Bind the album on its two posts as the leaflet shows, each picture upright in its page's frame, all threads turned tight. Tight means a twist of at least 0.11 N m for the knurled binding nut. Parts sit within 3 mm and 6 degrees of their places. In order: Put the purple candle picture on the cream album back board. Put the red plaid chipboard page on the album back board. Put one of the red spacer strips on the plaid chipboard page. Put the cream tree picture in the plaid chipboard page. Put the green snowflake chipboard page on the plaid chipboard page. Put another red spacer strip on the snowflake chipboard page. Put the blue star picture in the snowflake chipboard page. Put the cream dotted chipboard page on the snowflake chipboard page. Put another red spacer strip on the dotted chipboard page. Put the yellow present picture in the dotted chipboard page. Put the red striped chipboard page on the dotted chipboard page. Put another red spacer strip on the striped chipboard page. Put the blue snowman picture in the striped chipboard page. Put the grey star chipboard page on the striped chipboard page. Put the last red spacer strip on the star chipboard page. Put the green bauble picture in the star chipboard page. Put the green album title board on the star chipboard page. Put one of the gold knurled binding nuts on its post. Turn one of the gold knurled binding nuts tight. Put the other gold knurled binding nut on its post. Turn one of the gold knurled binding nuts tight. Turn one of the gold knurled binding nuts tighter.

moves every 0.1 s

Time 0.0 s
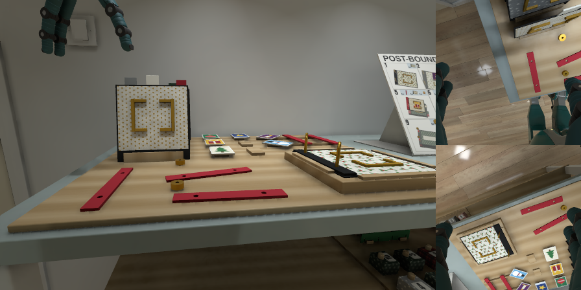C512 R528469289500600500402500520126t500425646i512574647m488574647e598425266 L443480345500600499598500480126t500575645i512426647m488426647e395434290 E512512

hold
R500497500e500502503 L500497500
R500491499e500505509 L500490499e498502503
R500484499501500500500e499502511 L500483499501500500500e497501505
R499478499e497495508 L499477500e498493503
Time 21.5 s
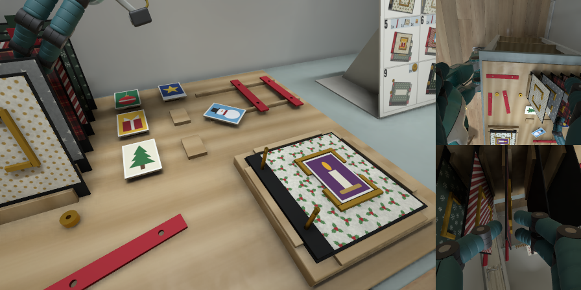C542 R443523318439570462536481409014t500484645i512514646m488515646e548481311 L404474239500600500462500592126t500575645i512426647m488426647e380434171 E478542

Rt500503500i500497500m500496500
Rt500504500i500496500m500495500
Rt500504500i500496500m500495500
Rt500504500i500496500m500495500
Rt500504500i500496500m500495500
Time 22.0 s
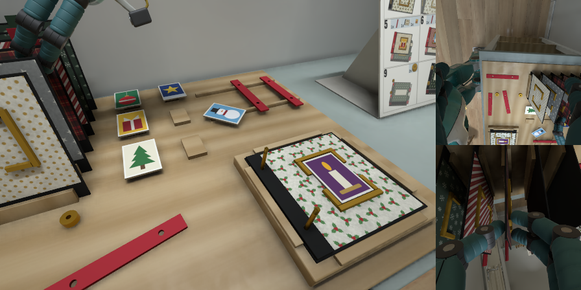C542 R443523317439570462536481409004t500489645i512510646m488510647e548481311 L404474239500600500462500592126t500575645i512426647m488426647e380435171 E478542

Rt500504500i500496500m500495500
R501499501t500504500i500495500m500496500
R503491503499500500500t500503498i500498499m500497498
R507483506t500511494i500493496m500491495
R521483511t500518490i500487493m500485492
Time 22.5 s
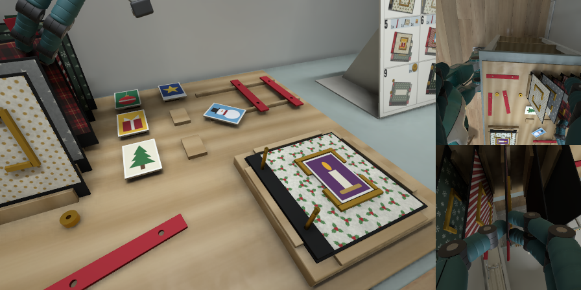C542 R445519319439569461536480409000t500491645i512506646m488506646e549480311 L404474239500600500462500592126t500575645i512426647m488426647e380435171 E478542

R537489514t500519489i500486493m500484492
R548494516e540496505
R552496516e543496502
R551493517e540495500
R550488517
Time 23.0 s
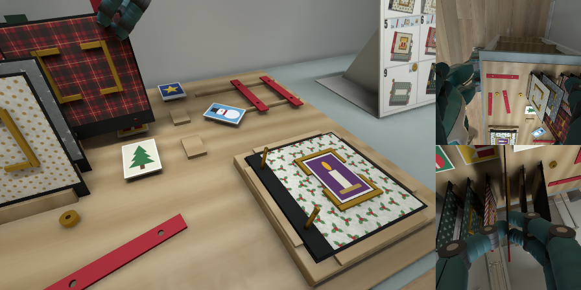C542 R469514327439569462536481409000t500493644i512506646m488506646e570477313 L404474239500600500462500592126t500575645i512426647m488426647e380435171 E478542

R549482514498501500500
R549479508495503502500
R548477499491507504500e549494487
R546480490488511506500e555495481
R538487481485514508500e555500475
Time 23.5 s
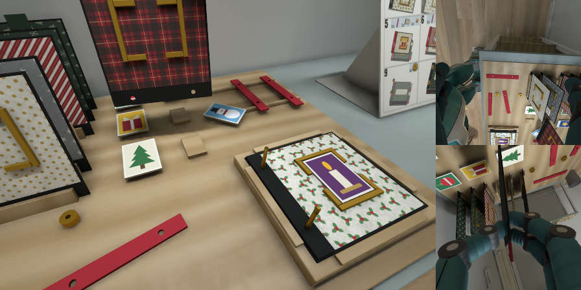C542 R495503330431561461527472408000t500493644i512506646m488506646e595474307 L404474239500600500462500592126t500575645i512426647m488426647e380434171 E478542

R529494474483516509500
R524500471483516509500
R523503470483516509500
R523504471483516510500
R525506472483516510500e539506459
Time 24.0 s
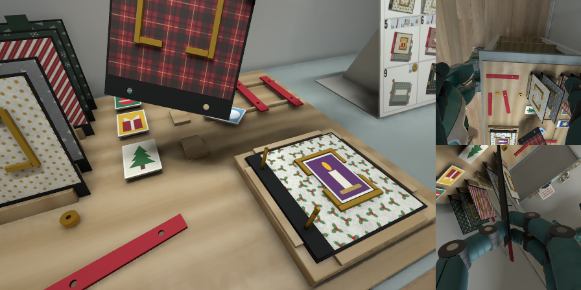C542 R509503315412537470506446416000t500493644i512506646m488506646e621476289 L404474239500600500462500592126t500575645i512426647m488426647e380435171 E478542

R525508474483515509500e534504459
R525509475484514509500e530500459
R523508478486512508500e525505460 L500499500500500500500
R522511481487511507500e521517459
R522510483488511507500e518523456
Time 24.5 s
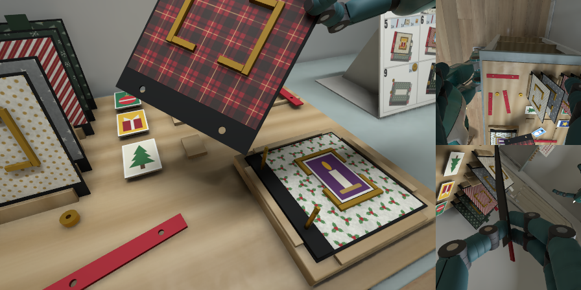C542 R522506303402517487496425434000t500493644i512506646m488506646e637479267 L404474239500600500462500592126t500575645i512426647m488426647e380435171 E478542

R525512481487512507500e516525449
R529514479486513508500e514527439
R533517478485515508500e509531427 Le500500500
R536520478484516509500e501534417
R538524479483516509500e491532415
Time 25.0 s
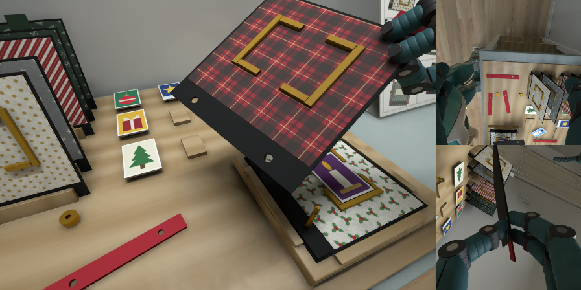C542 R538514293401502511494409458000t500493644i512506646m488506646e643494231 L404474239500600500462500592126t500575645i512426647m488426647e379435171 E478542

R538526479483516509500e482526418
R534531481483515508500t500517491m500484492e472527427
R527533485486513508500e467527440
R518531489490510506500e468524458
R509526494493506503500e474520476
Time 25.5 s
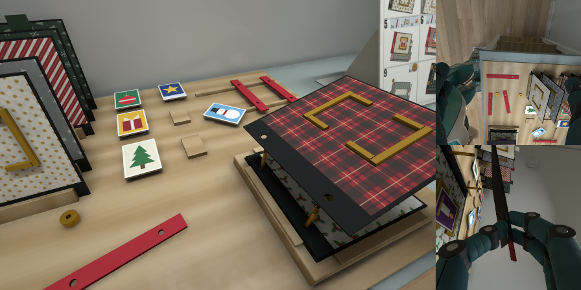C542 R555530284407494537500401486000t500493644i512506646m488506646e629508195 L404474239500600500462500592126t500575645i512426647m488426647e379435171 E478542

R503515499497503502500e484514490
R501507500499501501500e494506497
Re498502499
hold
hold
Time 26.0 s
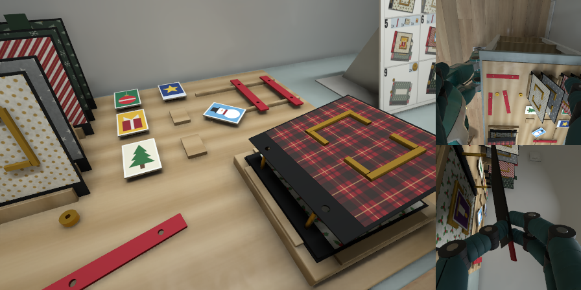C543 R557535280409494541501401489000t500493644i512506646m488506646e625513187 L405475236500600500463500593126t500575645i512426647m488426647e380436168 E478542

R500501502501500502500
R501504502502501504500e488513498
R501506502503501504500e482518497
R501506502503501504500e484516499
Re492508500
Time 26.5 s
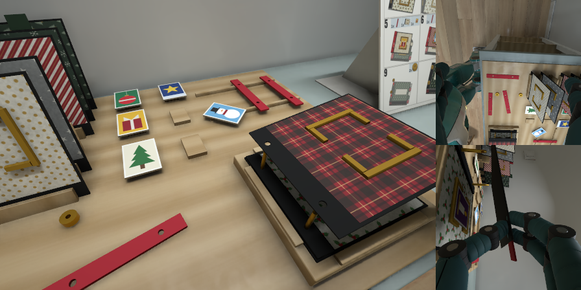C542 R557536285410487541507401485000t500493644i512506646m488506646e618518191 L404474239500600500462500592126t500575645i512426647m488426647e379435171 E478542

hold
hold
hold
R500503500501500500500
R500507500
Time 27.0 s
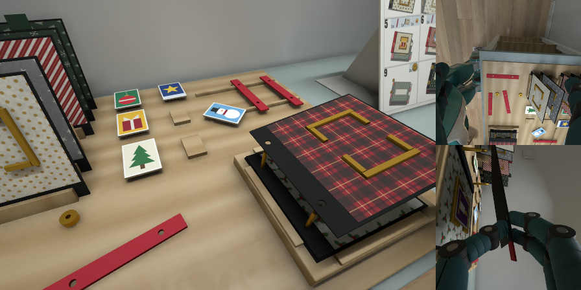C542 R557537285410486541508402484000t500493644i512506646m488506646e618519191 L404474239500600500462500592126t500575645i512426647m488426647e380435171 E478542

R500508501
R500506500
R500504500
hold
R500500500
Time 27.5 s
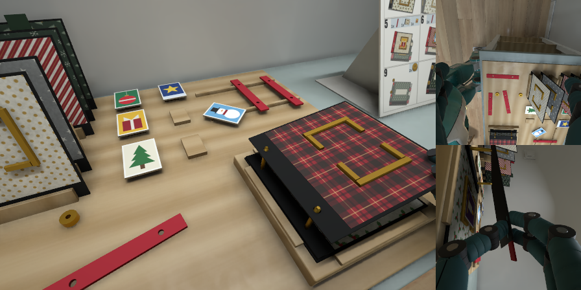C542 R557539285410486541508402484000t500493644i512506646m488506646e616520192 L404474239500600500462500592126t500575645i512426647m488426647e380434171 E478542

hold
hold
R500500500501500498500
R499500499502500496500
R499500499502500495500
R499501499502500495500
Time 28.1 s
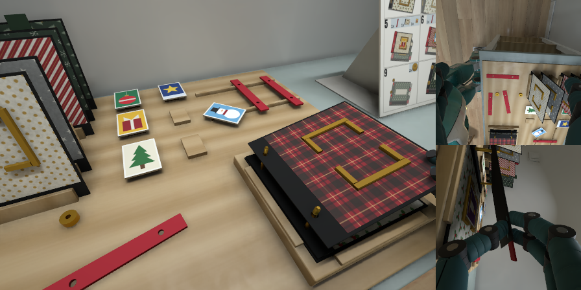C542 R556540285409491540502402481000t500493644i512506646m488506646e617519191 L404474239500600500462500592126t500575645i512426647m488426647e380434171 E478542

R499501500502500495500
R499500500502500495500
R498500499502500495500t500516492i500485493m500483491
R499500499502500496500
R500501500501500497500
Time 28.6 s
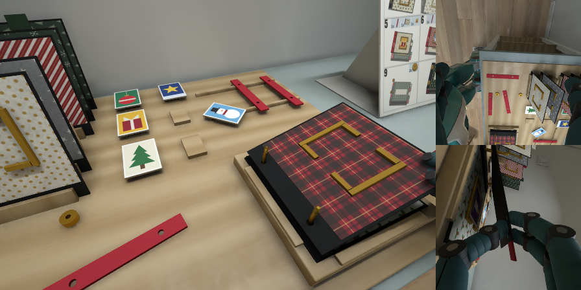C542 R556540285408497540493403478000t500493644i512506646m488506646e619518191 L404474239500600500462500592126t500575645i512426647m488426647e380435171 E478542

R500500500
hold
hold
R500501500499500497500t500513494i500489495m500487494
R500503501497501493500t500504498i500496498m500496498
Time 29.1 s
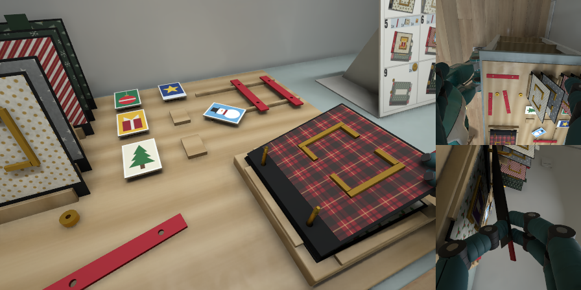C542 R556541285408501540489403479000t500492644i512506646m488506646e619517191 L404474239500600500462500592126t500575645i512426647m488426647e380434171 E478542

R501504501496501490500t500499500i500501500m500501500
R501504501495500488500t500498500i500502500m500502500e522479508
R501505501494500486500t500497500i500503500m500503500
R501506501494500485500
R501506501494500486500
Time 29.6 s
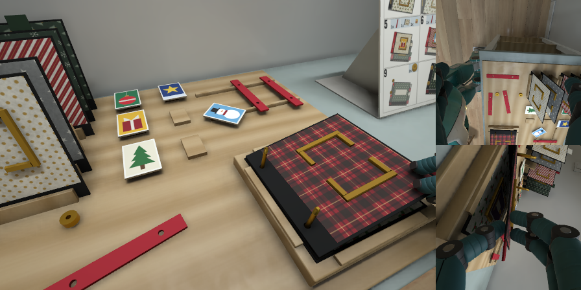C542 R556544285412528539466407489004t500488645i512510646m488509646e631505195 L404474239500600500462500592126t500575645i512426647m488426647e380435171 E478542

R501505502494500486500
R502505501494500487500
R505504501495500488500
R513502501
R520500500499500498500e501491494
